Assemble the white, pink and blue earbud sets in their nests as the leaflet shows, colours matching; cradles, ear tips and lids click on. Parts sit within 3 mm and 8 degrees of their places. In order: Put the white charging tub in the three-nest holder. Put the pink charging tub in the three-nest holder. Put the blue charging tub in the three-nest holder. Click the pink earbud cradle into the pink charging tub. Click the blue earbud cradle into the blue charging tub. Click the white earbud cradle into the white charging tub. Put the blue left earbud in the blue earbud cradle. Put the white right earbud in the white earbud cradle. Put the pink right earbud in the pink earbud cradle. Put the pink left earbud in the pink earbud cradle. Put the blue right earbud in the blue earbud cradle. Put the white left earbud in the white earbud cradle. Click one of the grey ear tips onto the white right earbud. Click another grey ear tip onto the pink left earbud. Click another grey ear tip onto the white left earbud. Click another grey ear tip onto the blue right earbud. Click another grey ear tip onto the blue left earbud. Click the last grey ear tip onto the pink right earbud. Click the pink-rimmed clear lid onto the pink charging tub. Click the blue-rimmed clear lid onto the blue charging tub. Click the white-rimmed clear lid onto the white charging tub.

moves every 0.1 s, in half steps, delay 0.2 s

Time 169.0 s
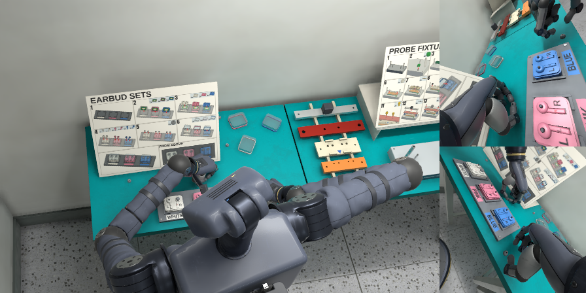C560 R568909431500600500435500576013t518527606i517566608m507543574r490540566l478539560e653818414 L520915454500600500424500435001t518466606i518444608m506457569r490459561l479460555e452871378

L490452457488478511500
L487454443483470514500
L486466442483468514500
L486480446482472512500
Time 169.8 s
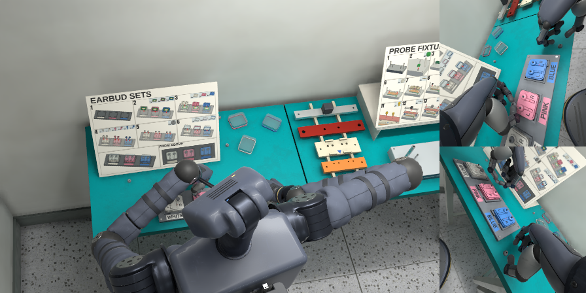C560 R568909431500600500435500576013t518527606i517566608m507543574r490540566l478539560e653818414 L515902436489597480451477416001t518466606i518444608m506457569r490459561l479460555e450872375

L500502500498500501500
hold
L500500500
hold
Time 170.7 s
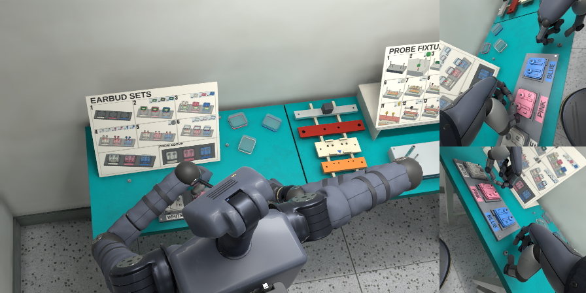C560 R568909431500600500435500576013t518527606i517566608m507543574r490540566l478539560e653818414 L515905435492598480452478415001t518466606i518444608m506457569r490459561l479460555e450873373

L499508498
hold
L498500497
L497500495503500498500
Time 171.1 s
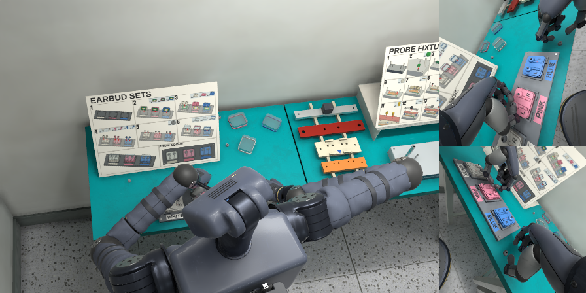C560 R568909431500600500435500576013t518527606i517566608m507543574r490540566l478539560e653818414 L515907435492598480452479415001t518466606i518444608m506457569r490459561l479460555e449874372

L498500497514500492500
L498500497524500486500
L498500497528500484500
L499502498524500486500
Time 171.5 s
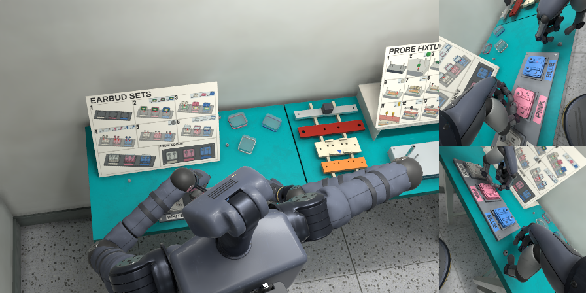C560 R568909431500600500435500576013t518527606i517566608m507543574r490540566l478539560e653818414 L515907435496599487451487414001t518466606i518444608m506457569r490459561l479460555e448875369

L500504500514500492500
L500506500505500497500
hold
hold
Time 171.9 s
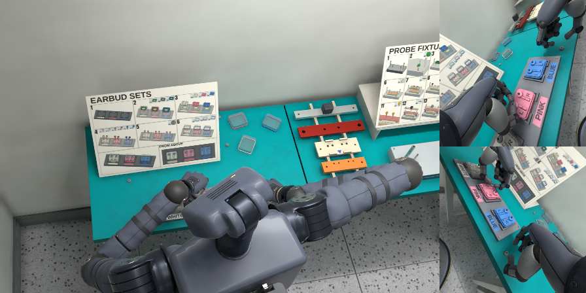C560 R568909431500600500435500576013t518527606i517566608m507543574r490540566l478539560e653818414 L515907435504600501451503413001t518466606i518444608m506457569r490459561l479460555e444877359

hold
hold
hold
hold
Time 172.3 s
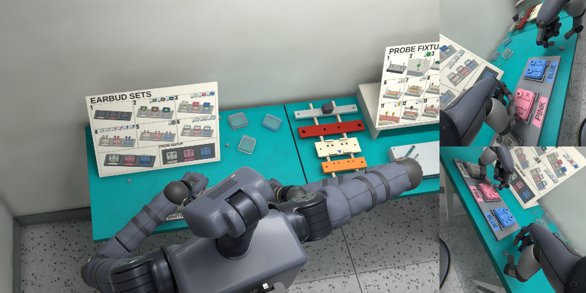C560 R568909431500600500435500576013t518527606i517566608m507543574r490540566l478539560e653818414 L515908435505600501451503413001t518466606i518444608m506457569r490459561l479460555e444877359

hold
L500498500t500499500i500502499
L500496500t500499500i500501500
L500494500t500502500i500498500
L500490500t500504501i500497500
L498488497t500505501i499494500
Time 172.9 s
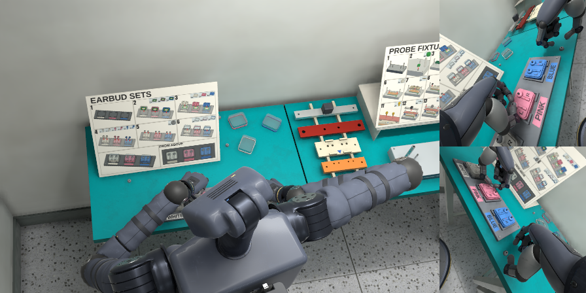C560 R568909431500600500435500576013t518527606i517566608m507543574r490540566l478539560e653818414 L515907435504600501451503413001t518466606i518444608m506457569r490459561l479460555e444877359

L494490494499500503500t500501500m500500502r500500502l500500502
L489494485498500505500m500501503l500501503
L488498479497500506500m500501503
L491504484498500505500m500500502r500500502
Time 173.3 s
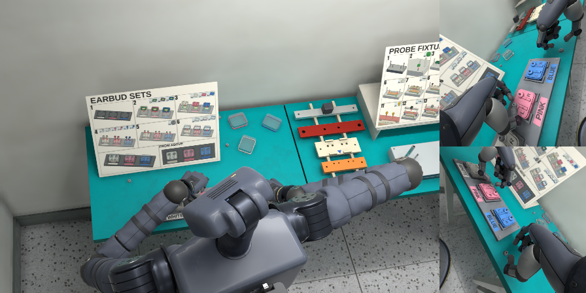C560 R568909431500600500435500576013t518527606i517566608m507543574r490540566l478539560e653818414 L514905434503600501451502413007t518470607i518438608m506457570r490459562l479460556e443877359

L497508495m500499502l500500501
L499510498i500500499r500500502
L500512500m500499502
Ll501500501
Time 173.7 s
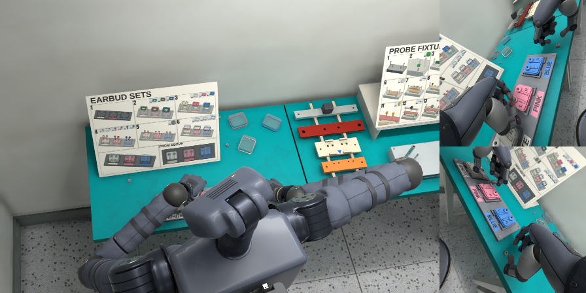C560 R568909431500600500435500576013t518527606i517566608m507543574r490540566l478539560e653818414 L512906431500600500451500413007t518469607i518437608m506457573r490459565l478461559e442877358

hold
hold
L499494498t500504500i499495502
L496484497498498501500i499494502
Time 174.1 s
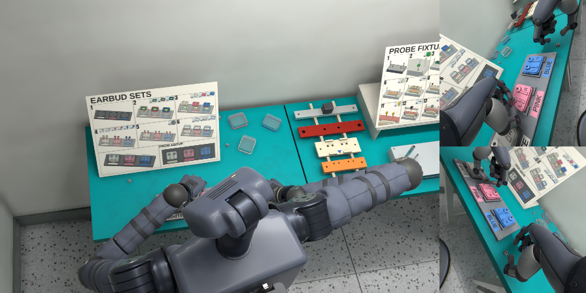C560 R568909431500600500435500576013t518527606i517566608m507543574r490540566l478539560e653818414 L512907432501600501451501413007t518469607i518438606m506456574r490459566l479461560e442877358

L488486500500490500500
L478494501500478500500i500499500
L459500500500462500500e500508479
L444500502500448500500i500501499e501510474
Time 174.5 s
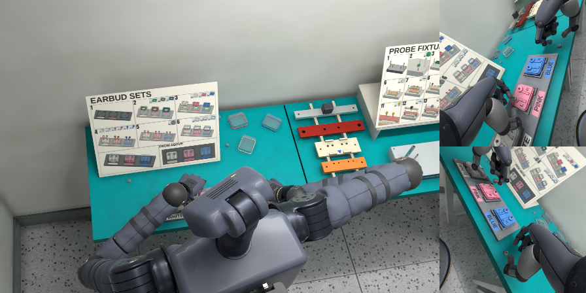C560 R568909431500600500435500576013t518527606i517566608m507543574r490540566l478539560e653818414 L510905431500600500456500410013t518473606i517432608m506456574r490459566l479461560e442877357

L437500503500442500500
L435498507500438500500
L435500511498436501500
L436500513499438503500
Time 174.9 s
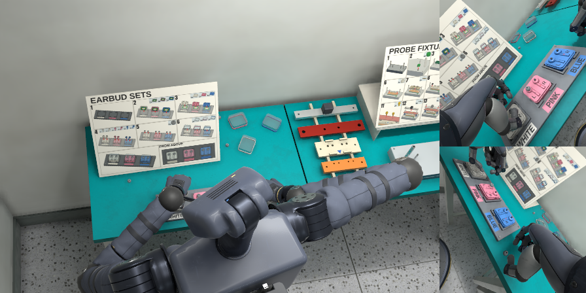C560 R568909431500600500435500576013t518527606i517566608m507543574r490540566l478539560e653818414 L500904432501600500487500401013t518473607i517433608m506456574r490459566l479461560e443879352

L437500515499438503500
L436500517500436500500
L437502519500436500500
L438502521499438503500e526502527
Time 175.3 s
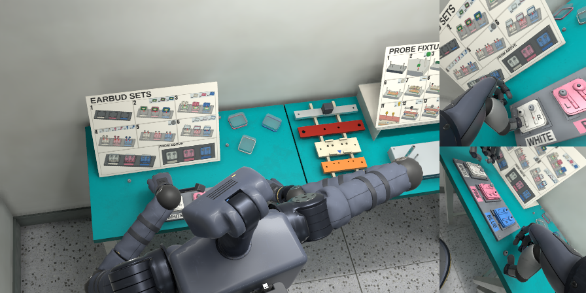C560 R568909431500600500435500576013t518527606i517566608m507543574r490540566l478539560e653818414 L484904435501600500540499408013t518473607i517433608m506456574r490459566l479461560e450883350

L439500525499438503500e525498536
L440500529500438500500e530496541
L441506531500438500500e533492543
L443512530498438501500e531490547
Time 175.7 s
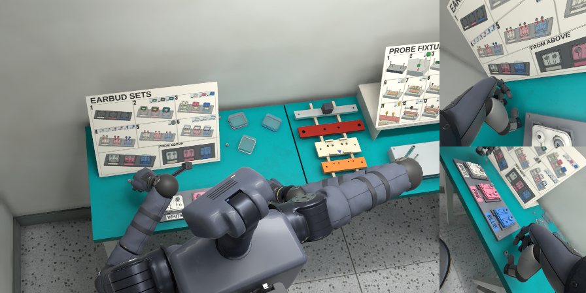C560 R568909431500600500435500576013t518527606i517566608m507543574r490540566l478539560e653818414 L472905439501600500574499433013t518473607i517433608m506456574r490459566l479461560e454883355

L448512529499442503500
L456512527501450502500
L469512522500464500500
L480514513500476500500
